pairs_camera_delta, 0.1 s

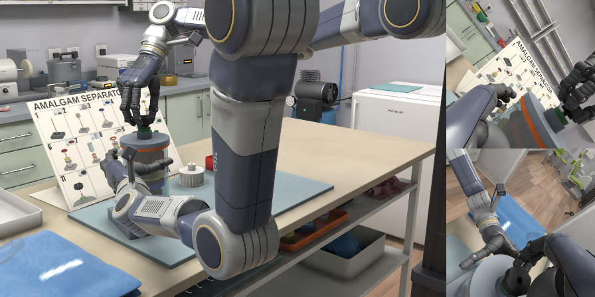R -176 -68 1139, 1 96 28, -53 24 -82, 37, tips 15 20 124, 24 72 125, 6 73 126, -10 42 56, -22 42 51. L -183 18 1147, 38 -35 85, 92 11 -37, 96, tips 15 24 116, 21 -116 118, 4 -118 118, -13 -118 115, -28 -113 96. Base. Camera 515, 0 -96 -28

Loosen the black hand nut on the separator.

R: position x=+1 y=+0 z=+1 rotation rx=+0.2 ry=+19.2 rz=+5.6 grip=+5 thumb thumb_x=+1 thumb_y=-3 thumb_z=+0 index index_x=+0 index_y=+4 index_z=+0 middle middle_x=+0 middle_y=+3 middle_z=+0 ring ring_x=+0 ring_y=+0 ring_z=+0 little little_x=+0 little_y=+0 little_z=+0 | L: position x=+1 y=+0 z=+1 thumb thumb_x=+0 thumb_y=-3 thumb_z=+1 index index_x=+0 index_y=+5 index_z=+3 middle middle_x=+0 middle_y=+5 middle_z=+3 ring ring_x=+0 ring_y=+5 ring_z=+3 little little_x=+0 little_y=+5 little_z=+3 | base forward=+0 left=+0 turn_left=+0.0
